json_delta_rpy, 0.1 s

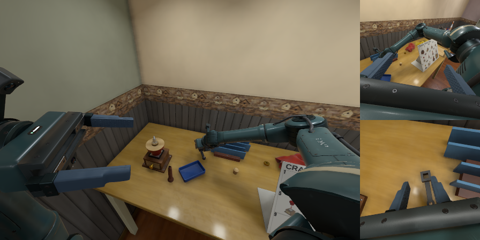R 555 -379 73, 59 -15 -80, -25 -97 0, 45. L 290 -14 468, -14 -97 -22, -99 15 -2, 110. Base. Camera 111 -37 613, 77 -34 -54, -41 -91 0

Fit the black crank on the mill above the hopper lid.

{"right": {"position": {"x": 2.4, "y": -4.2, "z": -4.1}}}
